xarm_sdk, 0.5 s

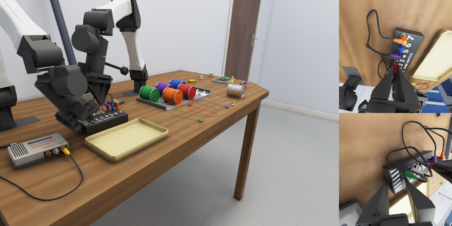R 280 -141 30, 2 53 -85, 2 85 53, 43. L 262 -60 81, 0 -28 -96, 100 -4 1, 10. Camera 878 -446 314, -59 72 -36, 77 64 3
right.set_servo_cartesian([279.9, -140.9, 30.0, 148.0, 0.2, 178.5])
right.set_gripper_position(483)
left.set_servo_cartesian([262.1, -60.1, 80.8, 179.5, 16.2, 87.8])
left.set_gripper_position(109)

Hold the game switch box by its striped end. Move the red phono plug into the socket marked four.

right.set_servo_cartesian([279.8, -140.7, 30.0, 148.0, 0.2, 178.5])
right.set_gripper_position(469)
left.set_servo_cartesian([264.4, -57.2, 75.9, 179.3, 16.4, 87.7])
left.set_gripper_position(0)
